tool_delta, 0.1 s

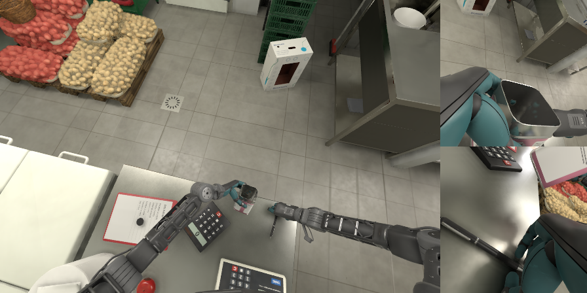R 289 970 13, -1 100 1, -91 -2 40, 13, tips 17 27 105, 18 66 107, 6 44 75, -10 40 66. L 118 826 75, 75 41 -52, -32 -46 -83, 67, tips 15 -6 124, 21 -88 125, 3 -88 125, -13 -88 121. Base. Head -3 69. Camera 964, 0 93 36, 100 0 0

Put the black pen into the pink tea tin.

R500500505500500500494t500504501i500496501m500500500r500500500 L500501499500500500486t502462493i500523498m500512498r501506500 B500500500 E499500
